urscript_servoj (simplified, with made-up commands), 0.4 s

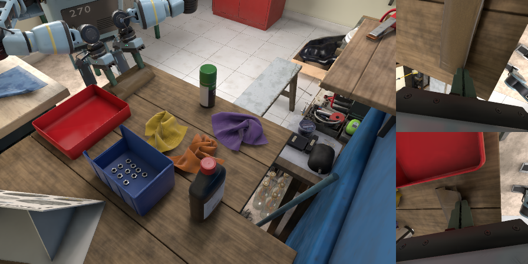R joints 113 33 -103 123 -121 75 -11, 445 -84 48, 32 10 -94, -90 -28 -33, 2. L joints 105 23 -96 124 58 -98 29, 401 68 45, 32 10 -94, -90 -28 -33, 2. Torso joints 401. Base. Camera 1390 -309 750, -54 38 -75, 58 81 -1
right: servoj([1.9765, 0.5682, -1.7953, 2.1492, -2.1045, 1.3080, -0.1868])
right: rq_move(251)
left: servoj([1.8266, 0.3941, -1.6725, 2.1715, 1.0079, -1.7050, 0.5095])
left: rq_move(250)
set_torso([0.401])
set_base([0.000, 0.000, 0.0000])

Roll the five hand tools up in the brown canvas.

right: servoj([1.9328, 0.5718, -1.8254, 2.1595, -2.1852, 1.2952, -0.1559])
right: rq_move(255)
left: servoj([1.8040, 0.3785, -1.7264, 2.1738, 0.9474, -1.6897, 0.5487])
left: rq_move(244)
